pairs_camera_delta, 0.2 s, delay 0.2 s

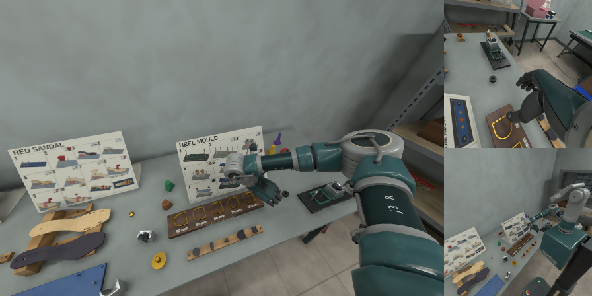R 178 177 612, 19 48 86, 87 33 -38, 67, tips 15 6 124, 21 87 126, 4 88 126, -12 88 122, -28 90 109. Base. Camera 668, 0 -75 -66

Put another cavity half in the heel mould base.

position x=-4 y=+0 z=-2 rotation rx=+0.1 ry=+0.1 rz=-0.2 grip=-1 thumb thumb_x=+0 thumb_y=+0 thumb_z=+0 index index_x=+0 index_y=+0 index_z=+0 middle middle_x=+0 middle_y=-1 middle_z=+0 ring ring_x=+0 ring_y=+0 ring_z=+0 little little_x=+0 little_y=-1 little_z=+0 | base forward=-30 left=+72 turn_left=+1.6
